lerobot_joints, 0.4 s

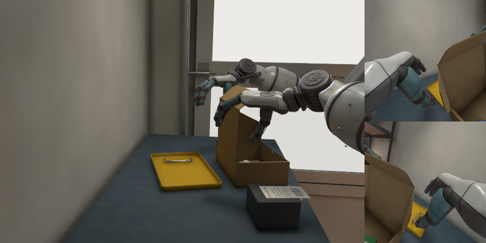R joints 18 40 6 101 83 -57 -27, 666 -366 211, 28 46 -84, 80 38 47, 90, tips 21 2 154, 30 113 155, 6 113 154. L joints 46 39 -61 125 -1 -60 73, 618 -21 210, 41 -34 -85, -88 12 -47, 90, tips 21 -3 153, 30 -113 155, 6 -113 155. Torso joints 554. Base. Camera 780 1004 455, 0 -98 -22, -100 0 2
{"right_j1.pos": 17.7, "right_j2.pos": 40.2, "right_j3.pos": 6.5, "right_j4.pos": 101.4, "right_j5.pos": 83.3, "right_j6.pos": -56.6, "right_j7.pos": -26.5, "right_grip.pos": 76, "right_thumb_x.pos": 20.9, "right_thumb_y.pos": 2.3, "right_thumb_z.pos": 153.5, "right_index_x.pos": 29.5, "right_index_y.pos": 113.0, "right_index_z.pos": 154.6, "right_middle_x.pos": 5.9, "right_middle_y.pos": 113.0, "right_middle_z.pos": 154.4, "left_j1.pos": 45.7, "left_j2.pos": 38.9, "left_j3.pos": -60.5, "left_j4.pos": 124.9, "left_j5.pos": -1.3, "left_j6.pos": -59.6, "left_j7.pos": 73.1, "left_grip.pos": 76, "left_thumb_x.pos": 21.5, "left_thumb_y.pos": -2.9, "left_thumb_z.pos": 153.2, "left_index_x.pos": 30.0, "left_index_y.pos": -113.2, "left_index_z.pos": 154.6, "left_middle_x.pos": 5.6, "left_middle_y.pos": -113.3, "left_middle_z.pos": 154.6, "t1.pos": 554.1, "forward.pos": 0.0, "left.pos": 0.0, "turn_left.pos": 0.0}

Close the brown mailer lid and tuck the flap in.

{"right_j1.pos": 17.1, "right_j2.pos": 40.1, "right_j3.pos": 6.6, "right_j4.pos": 102.3, "right_j5.pos": 82.9, "right_j6.pos": -56.4, "right_j7.pos": -25.9, "right_grip.pos": 76, "right_thumb_x.pos": 21.7, "right_thumb_y.pos": 2.9, "right_thumb_z.pos": 153.0, "right_index_x.pos": 29.5, "right_index_y.pos": 112.4, "right_index_z.pos": 154.6, "right_middle_x.pos": 5.9, "right_middle_y.pos": 113.1, "right_middle_z.pos": 154.5, "left_j1.pos": 45.7, "left_j2.pos": 38.6, "left_j3.pos": -60.7, "left_j4.pos": 124.9, "left_j5.pos": -1.4, "left_j6.pos": -59.5, "left_j7.pos": 72.9, "left_grip.pos": 76, "left_thumb_x.pos": 21.7, "left_thumb_y.pos": -2.9, "left_thumb_z.pos": 153.1, "left_index_x.pos": 30.0, "left_index_y.pos": -112.7, "left_index_z.pos": 154.5, "left_middle_x.pos": 5.7, "left_middle_y.pos": -113.1, "left_middle_z.pos": 154.6, "t1.pos": 554.0, "forward.pos": 0.0, "left.pos": -0.2, "turn_left.pos": 0.0}
